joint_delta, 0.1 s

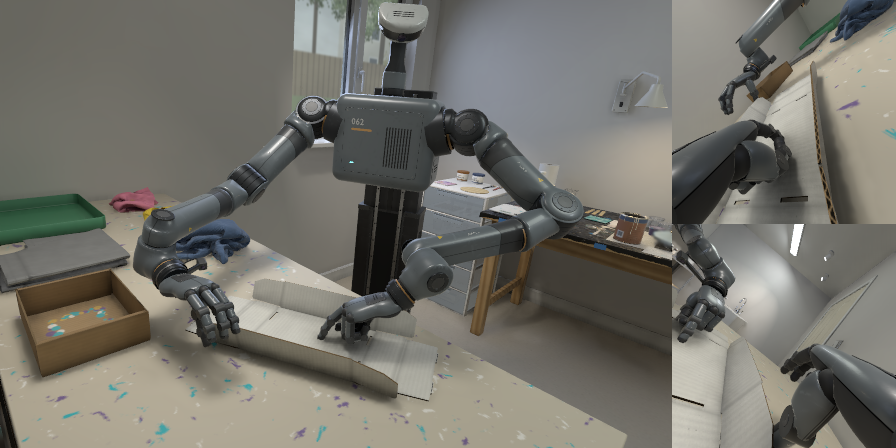R joints 39 27 -17 56 108 -62 -83, 677 -111 63, 22 58 -79, 26 74 62, 80, tips 17 -1 124, 28 96 125, 6 96 125, -17 96 121. L joints 26 56 -56 112 60 -32 -11, 502 89 0, 9 -16 -98, -47 86 -18, 0, tips 35 -77 94, 30 -110 121, 6 -40 65, -13 -38 60. Torso joints 692. Base. Camera 1172 295 482, -89 -34 -31, -38 92 7

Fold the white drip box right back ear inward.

R445519510561506500504498t500501500i500499500m500500500r500497500 L510482485478473462520500t500500500i498521505m500500500r500500500 T499 B500500500
